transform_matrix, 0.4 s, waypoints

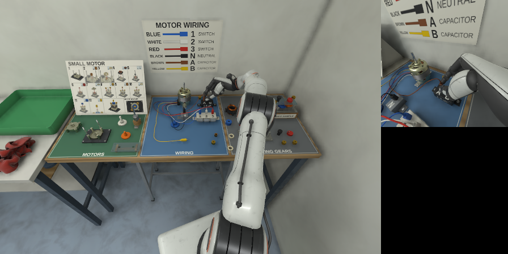R 803 -264 53, 9 65 -76, 99 -10 3, 0, tips 20 55 175, 24 81 178, 9 64 89, -14 61 80, -31 60 72. Base. Camera 17 127 717, 64 -24 -73, -35 -94 0
matrix: 0.056 0.994 0.091 0.803 0.755 -0.101 0.648 -0.264 0.653 0.033 -0.757 0.053; gripper: 0.000; thumb: 0.020 0.055 0.175; index: 0.024 0.081 0.178; middle: 0.009 0.064 0.089; ring: -0.014 0.061 0.080; little: -0.031 0.060 0.072
base: 0.000 0.000 0.000

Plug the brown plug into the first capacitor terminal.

matrix: 0.055 0.994 0.090 0.804 0.755 -0.100 0.648 -0.263 0.653 0.032 -0.756 0.054; thumb: 0.022 0.073 0.169; index: 0.026 0.063 0.171; ring: -0.014 0.062 0.079; little: -0.030 0.060 0.073
